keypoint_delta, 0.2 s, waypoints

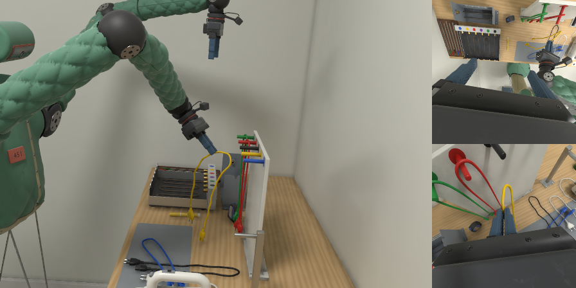R 21 422 1573, 66 72 -23, -32 0 -95, 5. L 0 119 1827, 0 100 0, -13 0 -99, 110. Camera 760, 2 25 97, 100 -8 0

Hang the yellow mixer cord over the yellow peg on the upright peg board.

R501463502499494476498494486 L500500500500500500500500500
